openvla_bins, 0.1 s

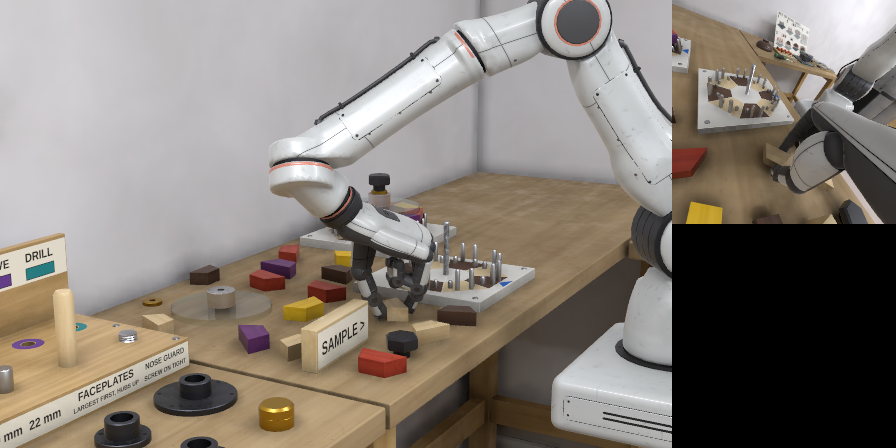R 90 122 1595, 6 90 43, 96 -17 22, 11, tips 21 43 176, 22 89 178, 9 63 91, -14 58 81, -31 58 73. Base. Camera 503, -1 -97 -22

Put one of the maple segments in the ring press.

129 123 129 128 128 128 0 128 128 128 128 128 128 128 129 127 128 129 128 128 129 128 128 128 128
